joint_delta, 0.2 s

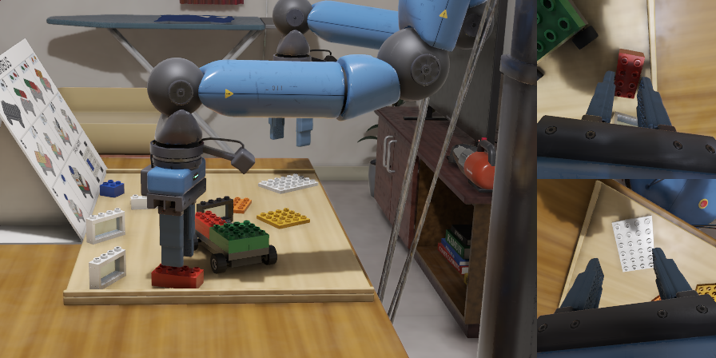R joints 1 -26 124 0 -98 -38, 273 -219 104, 0 0 -100, -60 80 0, 62. L joints 9 7 85 0 -92 -28, 473 275 58, 0 0 -100, 33 94 0, 30. Torso joints 799. Base. Camera 450 1410 482, -8 -96 -27, -100 8 2

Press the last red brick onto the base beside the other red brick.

L502501481500519499500
